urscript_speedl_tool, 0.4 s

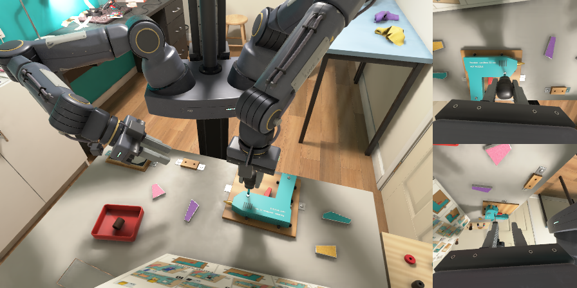R -141 453 430, 78 62 4, -5 0 100, 30. L 73 503 382, 0 100 3, -92 -1 38, 31. Base. Camera 616, -2 70 72, 100 2 0

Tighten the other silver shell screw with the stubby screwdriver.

speedl(in_tool([0.000, 0.000, 0.000, 0.00, 0.00, 0.00]), a=5) # right
rq_move(186) # right
speedl(in_tool([-0.002, -0.004, -0.007, -0.07, 0.02, -2.11]), a=5) # left
rq_move(255) # left
set_base([0.000, 0.000, 0.000])
